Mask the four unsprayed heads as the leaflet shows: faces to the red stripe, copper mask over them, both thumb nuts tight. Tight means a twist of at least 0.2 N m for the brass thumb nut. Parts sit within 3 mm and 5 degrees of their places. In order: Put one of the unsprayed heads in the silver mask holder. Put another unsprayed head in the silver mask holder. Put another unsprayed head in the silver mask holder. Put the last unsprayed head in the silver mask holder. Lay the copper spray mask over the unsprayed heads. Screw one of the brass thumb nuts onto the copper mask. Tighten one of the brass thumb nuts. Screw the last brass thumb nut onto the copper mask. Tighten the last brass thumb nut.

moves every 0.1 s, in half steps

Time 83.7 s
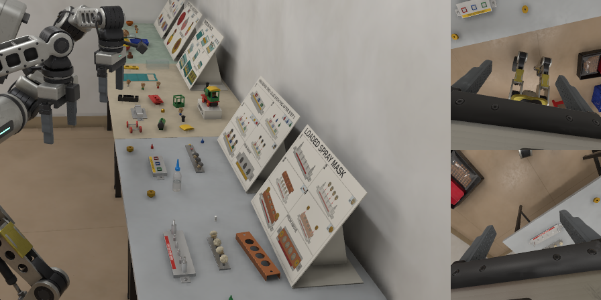C525 R413636552500600500519500598110e355602514 L429636624500600500481500402110e389600681

hold
B504500501
B513500505
B525500510
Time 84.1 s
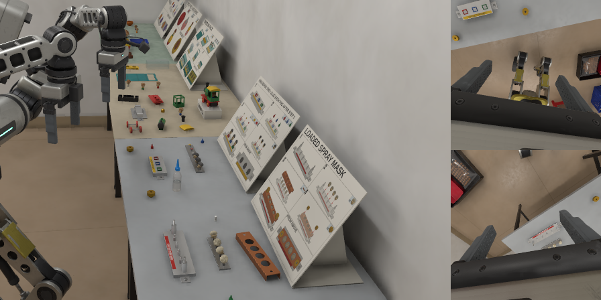C525 R416636552500600500518500598110e357601513 L432636625500600500482500402110e391600681

B538501514
B548501518
B556501521
B560501522
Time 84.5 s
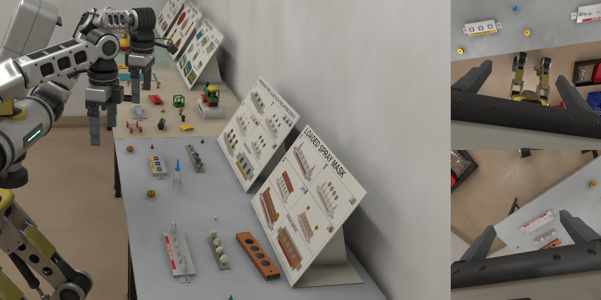C525 R438636553500600500513500599110e382602512 L450636627500600500487500401110e407600681

B562501523
B562501523
B558501522
B552501520
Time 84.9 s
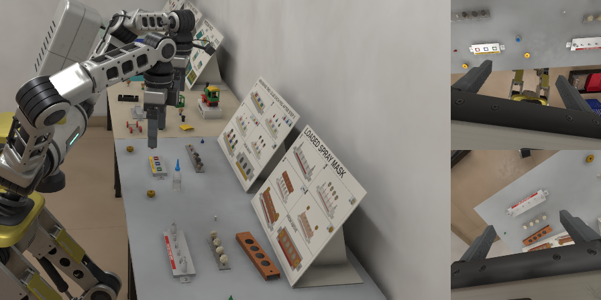C525 R472636557500600500505500600110e416602511 L478636631500600500495500400110e428600682

B543501517
B533501513
B521500508
B509500503
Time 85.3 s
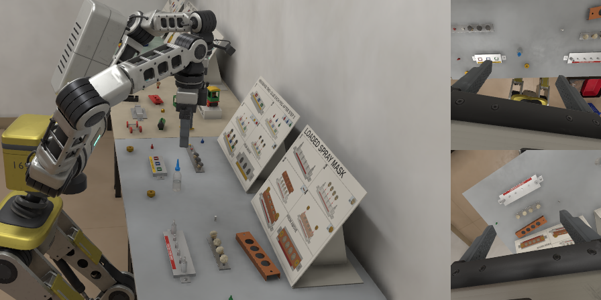C525 R487636560500600500502500600110e435602512 L491636634500600500498500400110e440600683

hold
hold
hold
hold
hold
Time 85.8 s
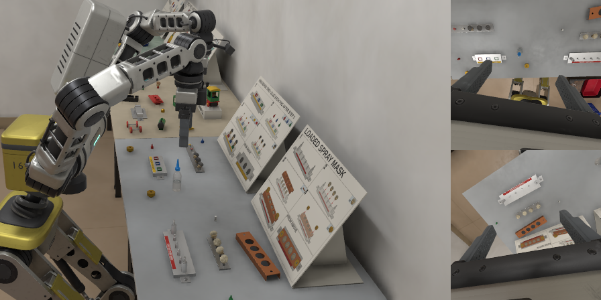C525 R486636560500600500502500600110e435602512 L490636634500600500498500400110e440600683

hold
R502504499500506500496
R506510495500518500500
R514524488500544500496e510512488
